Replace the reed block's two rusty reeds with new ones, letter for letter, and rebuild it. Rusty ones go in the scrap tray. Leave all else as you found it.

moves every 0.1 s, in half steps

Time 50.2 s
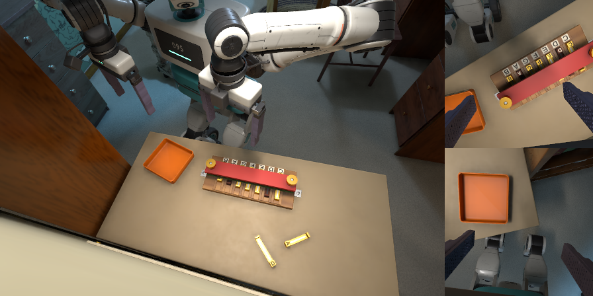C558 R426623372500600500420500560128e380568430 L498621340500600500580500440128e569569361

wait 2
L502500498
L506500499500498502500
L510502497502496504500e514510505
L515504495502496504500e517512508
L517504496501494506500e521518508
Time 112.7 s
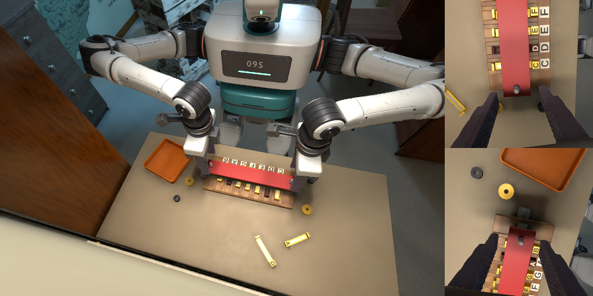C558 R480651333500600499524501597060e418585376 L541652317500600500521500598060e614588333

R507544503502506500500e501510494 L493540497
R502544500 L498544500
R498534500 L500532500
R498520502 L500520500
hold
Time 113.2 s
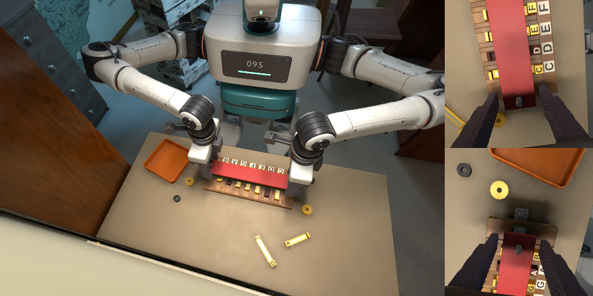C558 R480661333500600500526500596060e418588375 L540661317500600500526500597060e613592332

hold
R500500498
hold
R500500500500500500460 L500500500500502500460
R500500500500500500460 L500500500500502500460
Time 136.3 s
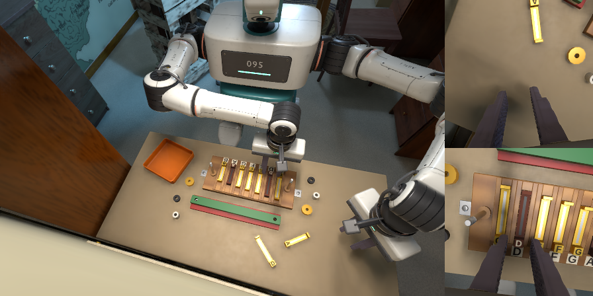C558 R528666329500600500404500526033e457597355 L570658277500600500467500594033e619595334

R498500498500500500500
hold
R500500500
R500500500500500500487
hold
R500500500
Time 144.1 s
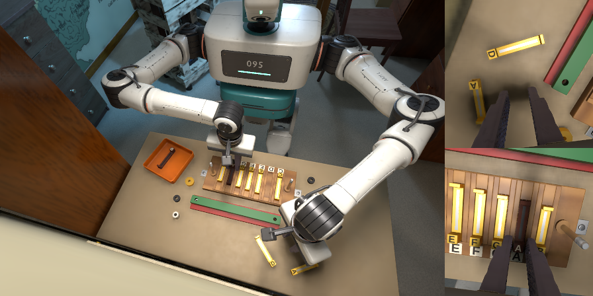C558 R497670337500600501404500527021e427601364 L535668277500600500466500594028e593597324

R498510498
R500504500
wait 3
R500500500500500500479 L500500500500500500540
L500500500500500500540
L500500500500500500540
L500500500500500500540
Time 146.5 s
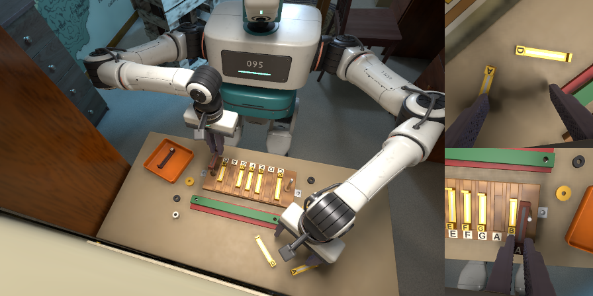C558 R483647341501600499406501535014e416592374 L536668273494600494428500569089e598597325

R405502529502510502500e431512565 L509494480495464505500
R407518528500510502500e435524567 L509494478495464505500
R411534528500510502500e440532568 L510494476492464503500
R417544525502510502500e446536567 L513494478492466503500
R426554521500510500500e457536563 L511496480494466503500
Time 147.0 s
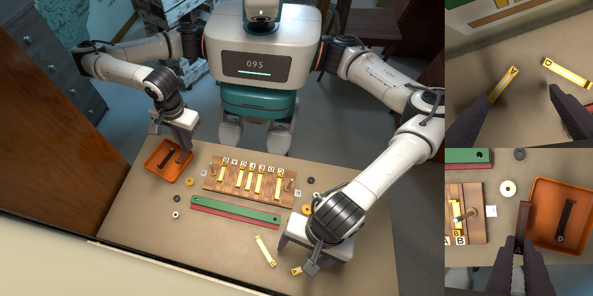C558 R461652348501600500410501543014e399599393 L538666268493599486410500544089e600595326

R440560517500510500500e466534556 L511498478494464501500
R461562512500510502500e479526536 L509498480492464501500
R479560507500510502500 L509500482492464501500
R490552503 L510504486492464501500
R496542501500502500500 L506506489492464501500
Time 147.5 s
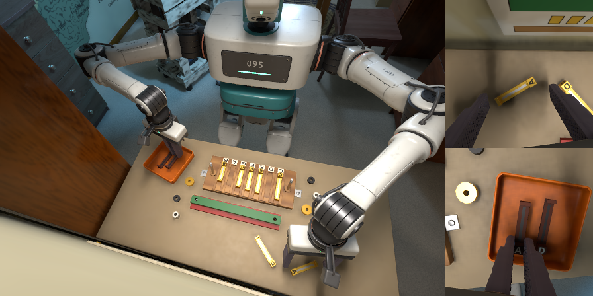C558 R449670352500600500414500551014e393606402 L542666262498597477400500507089e599594326

R500528500 L505504491494464499500
R502518500 L505506495494464499500
R500508498 L506506497492466499500
L504504499494468499500e484488500
L502502500496480499500
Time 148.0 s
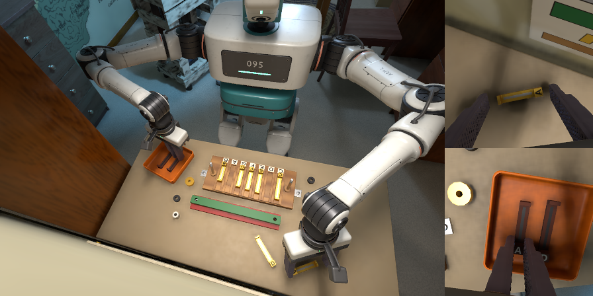C558 R449674352500600500414500551014e393608402 L543668261507596472403500474089e596592326

hold
hold
hold
R500502500500500500516
hold
hold
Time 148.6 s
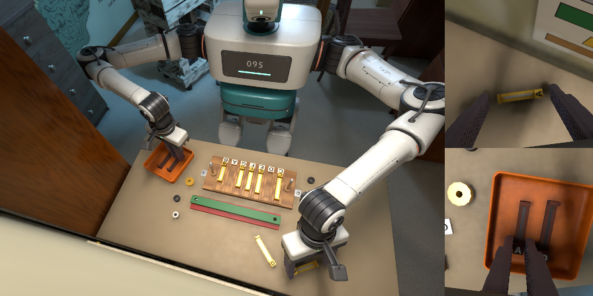C558 R449674352500600500414500551028e393608402 L543668261508595471404500471089e596592326

hold
R500498500
R500492500 L500510500
R500484500 L500520500
R500474500 L500526500500502500500
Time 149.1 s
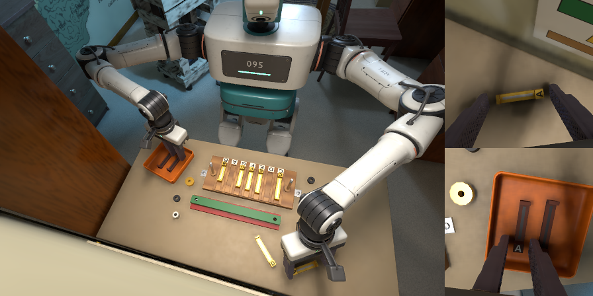C558 R449672352500600500414500551030e393608402 L543671261508595471404500472089e596593326

R500464498500502500500 L498524500
R497460490500516500500 L500520500
R491460481500530500500 L500516500
R487466470500534500500
R484470462500536500500
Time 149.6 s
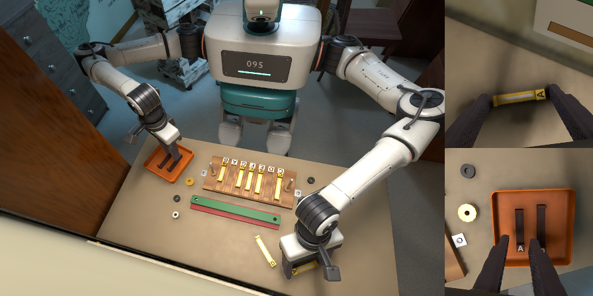C558 R446662347500600500427500569030e394604401 L543675261508595471404500472089e596595325

R481474458500536500500
R479478457500536500500
R479482455500536500500e513482480
R481484452500534500500
R481486454498534502500
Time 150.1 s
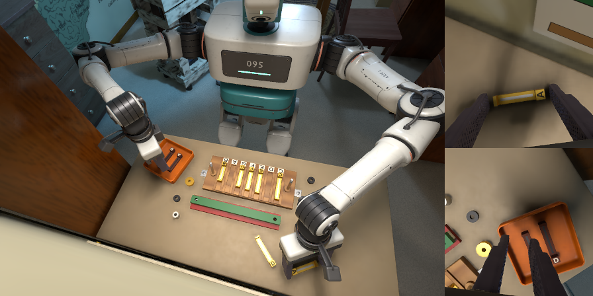C558 R441656334501600501455500589030e397600395 L543674261508595471404500472089e596595325

R481492458498536502500
R482496462498536500500
R485502468500536500500
R488508476500536500500
R493510481498534500500
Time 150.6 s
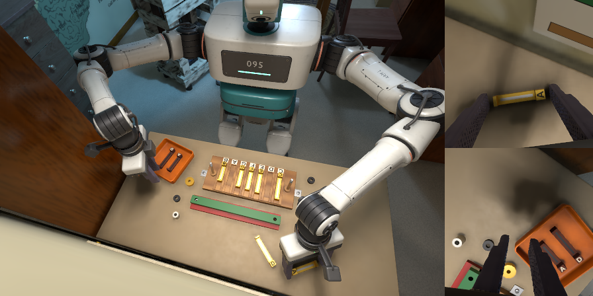C558 R437657325501600500488500599030e400600390 L543675261508595471404500472089e596595325

R496510488498534500500
R497510496500532500500
R500506500500520500500
R500502500
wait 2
L500500500500500500460
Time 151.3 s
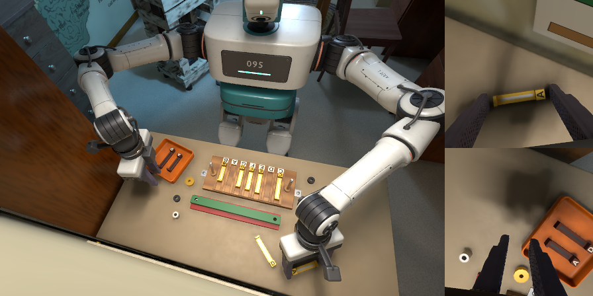C558 R437658324501600500507500600030e400601390 L543675261508595471404500472089e596595325

L500500500500500500460
L500500500500500500460
hold
L500500500500500500460
L500500500500500500490
L500494500500500500490
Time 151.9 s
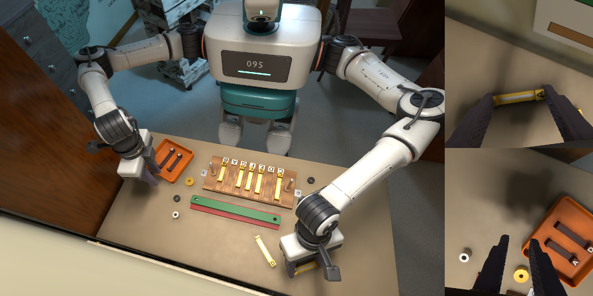C558 R437658324501600500507500600030e400601390 L543675261508595471404500472073e596595325

L500482500502500500490
L495474505500508500500
L486474514500522500500
L480476525500532500500
L473480536500536500500
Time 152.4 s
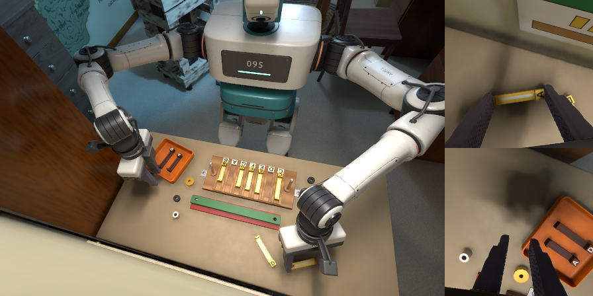C558 R437658324501600500507500600030e400601390 L541669263505596471401500483073e598592326

L468484543500538500500
L467486546502538500500
L467488546502536500500
L467490548500536500500
L465490548500536500500
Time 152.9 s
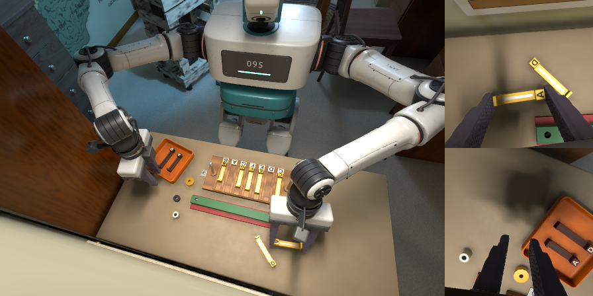C558 R437658324501600500507500600030e400601390 L531665276494595471402500522073e602590328

L465492548502536500500
L465492548502536502500
L467492548500538502500e505494503
L467494550500538500500e498492502
L465494550500536500500
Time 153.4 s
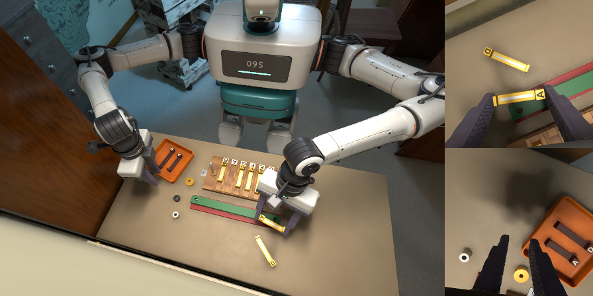C558 R437658324501600500507500600030e400601390 L522663290484596475416500555073e603589329

L465494550500536500500
L467496550502536500500
L467496550502536500500
L465496550500536502500
L465496550500536500500
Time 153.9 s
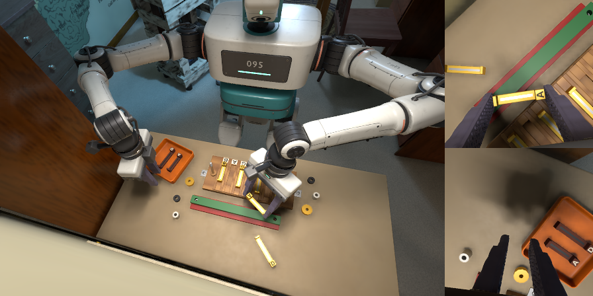C558 R437658324501600500507500600030e400601390 L512662303476596482440500580073e602589328

L467498550500538500500
L467500550502538500500
L467500550502536502500
L469500547500536500500
L472500545500536500500e479498497
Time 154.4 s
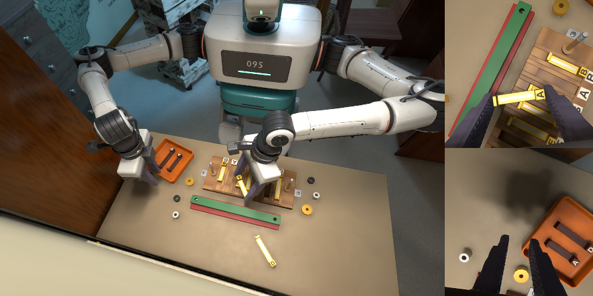C558 R437658324500600500507500600030e400601390 L503662317472596492472500596073e597591327

L474502542500536500500
L476502538500536502500
L479504536502536502500
L481506531500536500500
L484508527500536500500
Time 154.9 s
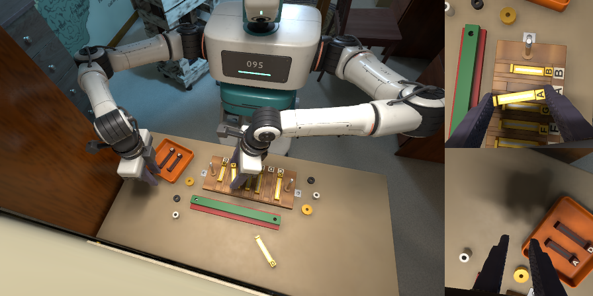C558 R437658324500600500507500600030e400601390 L497663327471596502507500600073e591593325

L487512522500536500500
L492516513500528500500
L497522507500514500500
L500520502
hold
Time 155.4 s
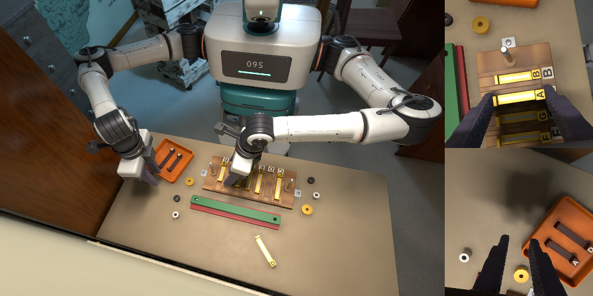C558 R437658324501600500507500600030e400601390 L495667331472596508527500596073e589597324

hold
hold
L500502500
L500504498
L500508498
L500510500
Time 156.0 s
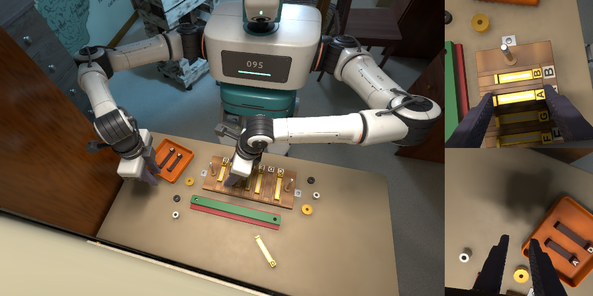C558 R437658324501600500507500600030e400601390 L495669331472596508526500596073e589598324

L500510502
L502510502
hold
hold
L500502502
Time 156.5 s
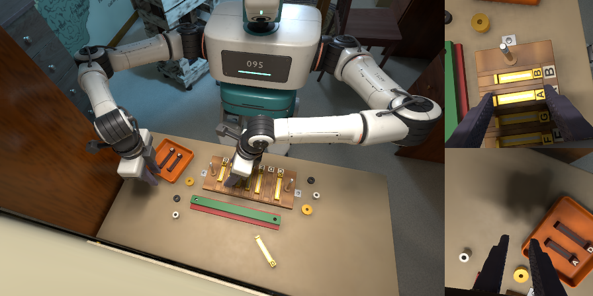C558 R437658324500600500507500600030e400601390 L495669331471595507526501596073e589598324

L500496502
L500494500
R500498500 L502496500500502500500
L502506500
L500512500
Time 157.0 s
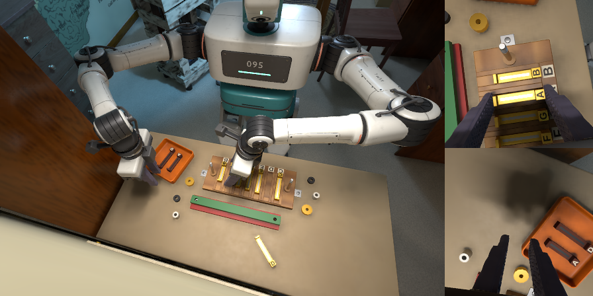C558 R437658324501600500507500600030e400601390 L495669331472596508527500596073e589598323

L500510500
hold
hold
L500502500500500500510
L500502500500500500508
hold
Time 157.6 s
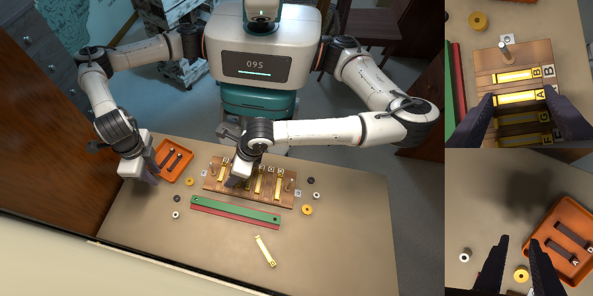C558 R437658324501600500507500600030e400601390 L495670331472596508527500596082e589599323

hold
hold
hold
L500490500
L500472500
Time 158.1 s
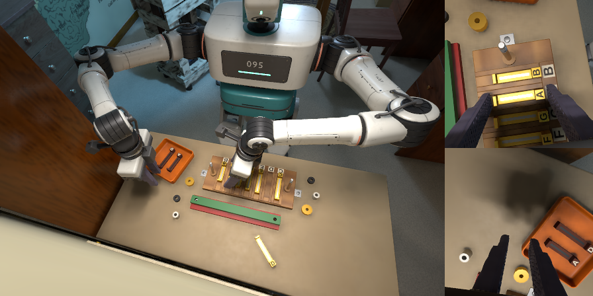C558 R437658324501600500507500600030e400601390 L495670331472596508527500596081e589598323

L507462481497506496500
L522464448497518490500
L535474422496528486500
L538484407494530485500e484492500
L541494401491530483500
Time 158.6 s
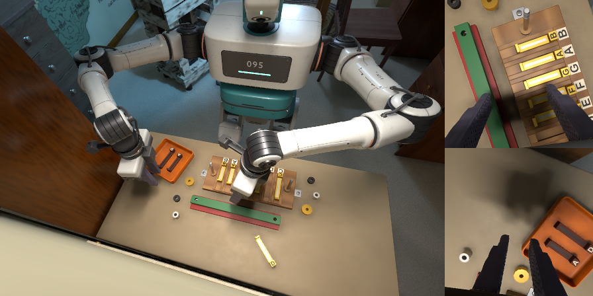C558 R437658324500600500507500600030e400601390 L503662313484598509547500589081e588596324

L541498399490530485500
L541502397490532485500
L543504396490532485500
L541508397488530486500
L540510395486530488500
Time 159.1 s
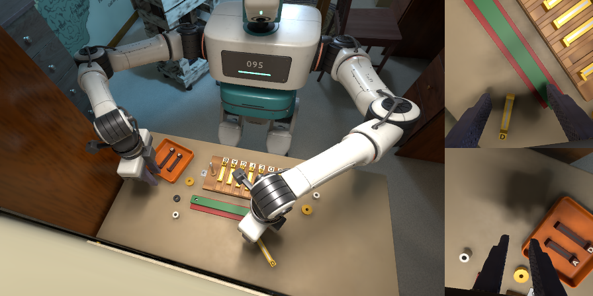C558 R437658324500600500507500600030e400601390 L514662284498600503570499571081e579597323

L537514399484530488500
L533518410484530488500
L526520429484530490500
L517522453482530491500
L508518474487524492500
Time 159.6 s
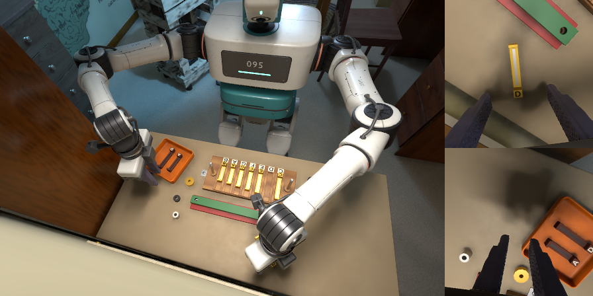C558 R437658324500600500507500600030e400601390 L522668266507599489587500549081e573601323

L502508490493512497500
hold
hold
hold
L498508498500500500460
L498520498500500500460
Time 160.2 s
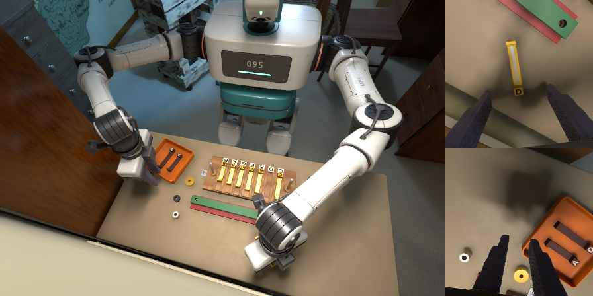C558 R437658324501600500507500600030e400601390 L522669265507599487589500546081e574601323

L498528500498500500460
L500526500498500500460
L500520500
L500514500
L500508502
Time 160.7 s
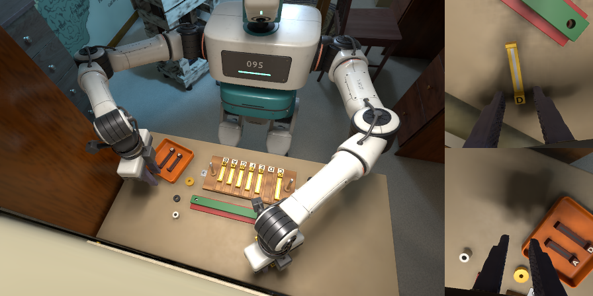C558 R437658324501600500507500600030e400601390 L521675265507599486589500546041e574604322

hold
hold
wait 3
L500498498500500500471
hold
hold
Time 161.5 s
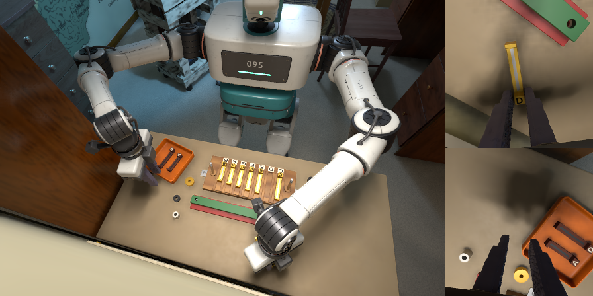C558 R437658324501600500507500600030e400601390 L522675265507599486589500546014e574604322

hold
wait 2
L500494502
L500484502
L501476504500492500500
L502476510502476500500
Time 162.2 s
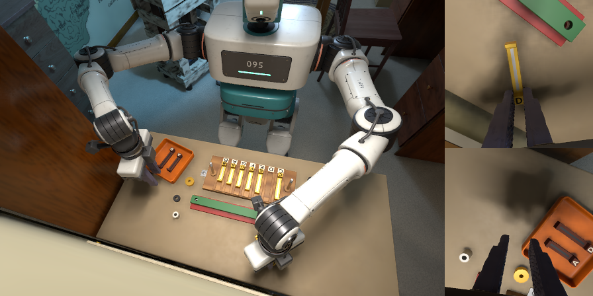C558 R437658324501600500507500600030e400601390 L522672265507599486588500548014e574603323

L503480518502466500500
L504482528500464500500
L505484534500464500500e515478504
L506486538500464500500
L504486540500464500500
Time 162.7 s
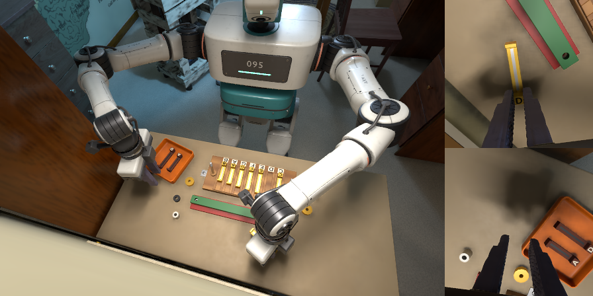C558 R437658324501600500507500600030e400601390 L523667273511599489567501574014e576598323

L504490540502464500500
L506490542502462500500
L506490542502462500500
L504492542500464500500
L504492542500464500500
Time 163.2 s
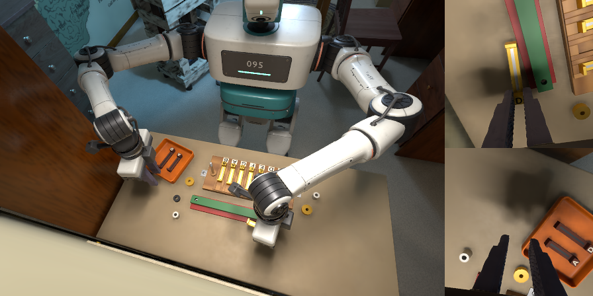C558 R437658324501600500507500600030e400601390 L524665284514599494537500593014e580595324

L504492542500464500500
L504494542502462502500
L504494542502462502500
L504494542500464500500
L504494542500464500500
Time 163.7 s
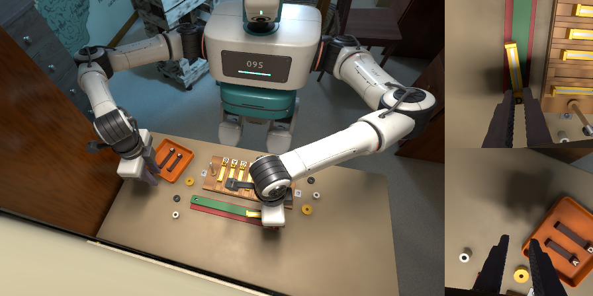C558 R437658324501600500507500600030e400601390 L525663296515599499503500600014e585592325

L504496542500464500500
L504496542502462500500
L503496544502462500500e511486504
L502496542500464500500
L504496542500464500500
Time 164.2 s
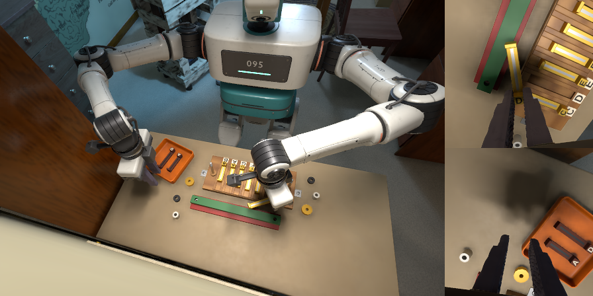C558 R437658324501600500507500600030e400600390 L526662307514599504468500595014e588589326

L504498540500464500500
L502498538500464500500
L502500538502462500500
L503500536502462500500
L503500534500464500500
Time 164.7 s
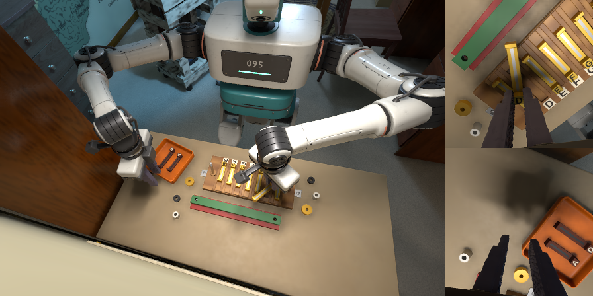C558 R437658324501600500507500600030e400600390 L527662318512599510437500577014e592587327

L501502532500464500500
L500502528500464500500
L502504526500464502500e513488508
L502504524500464500500e513488508
L499504522500464500500
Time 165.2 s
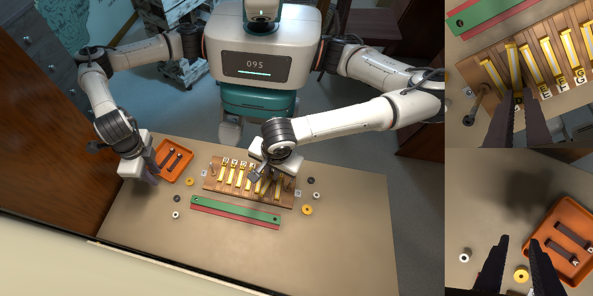C558 R437658324501600500507500600030e400601390 L528663325508599513416500554014e596585328

L499508518500464500500
L500512512500462500500
L501516508500472500500
L501520504500488500500
L500520500
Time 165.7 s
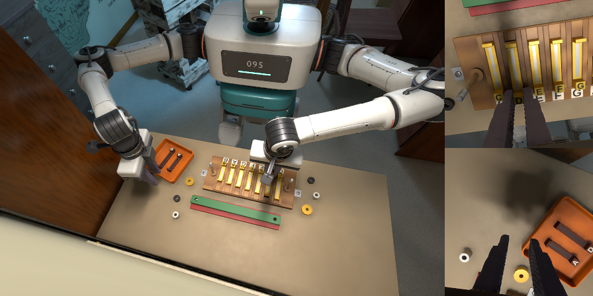C558 R437658324501600500507500600030e400601390 L528666329504599514404500527014e598586329

L500510500500500500500
hold
hold
hold
L500502500
L500504502500498500500
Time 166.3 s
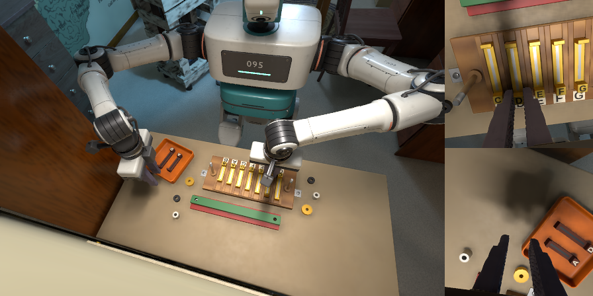C558 R437658324501600500507500600030e400601390 L527668329504599515404500526014e598586328

L500508502
L500510500
L500510500
L500508500
hold
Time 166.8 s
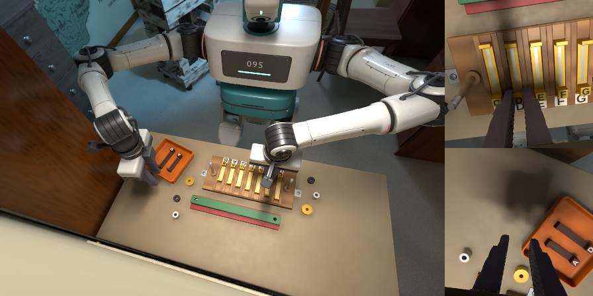C558 R437658324501600500507500600030e400601390 L528670329504599515403500526014e598587328

hold
R500500500500502500510 L500502500500500500510
L500502500500500500507
hold
hold
hold
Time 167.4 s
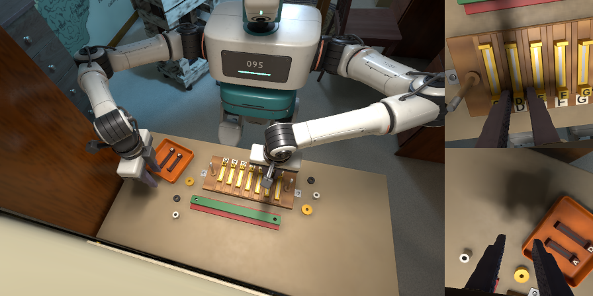C558 R437658324501600500508500600040e400601390 L528671329504599515403500526024e597587328

hold
L500496500
L500482500
L500468498500502500500
R504500497 L501466492498514500500
